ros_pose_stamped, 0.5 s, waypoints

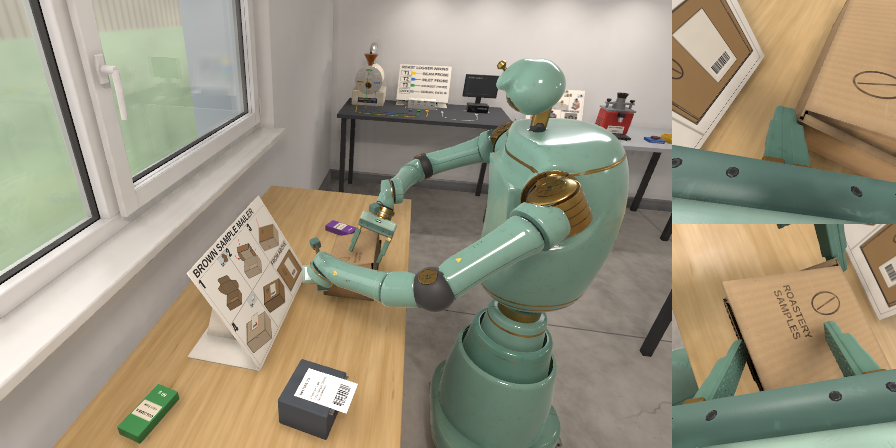R 490 19 115, 29 52 -80, 96 -21 21, 81. L 613 100 64, 20 -72 -67, -96 -26 0, 0. Base. Camera 420 1069 785, 14 -87 -48, -99 -17 3
right_pose: {position: {x: 0.4900, y: 0.0186, z: 0.1152}, orientation: {x: -0.719, y: -0.620, z: -0.295, w: 0.108}}
right_gripper: {position: 0.0811}
left_pose: {position: {x: 0.6128, y: 0.1003, z: 0.0636}, orientation: {x: 0.727, y: -0.554, z: 0.323, w: 0.247}}
left_gripper: {position: 0.0000}
base: {forward: 0.0000, left: 0.0000, turn_left: 0.000}

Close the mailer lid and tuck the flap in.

right_pose: {position: {x: 0.4736, y: 0.0207, z: 0.0991}, orientation: {x: -0.733, y: -0.612, z: -0.261, w: 0.138}}
right_gripper: {position: 0.1080}
left_pose: {position: {x: 0.6125, y: 0.0999, z: 0.0628}, orientation: {x: 0.727, y: -0.554, z: 0.322, w: 0.247}}
base: {forward: 0.0000, left: 0.0001, turn_left: 0.000}
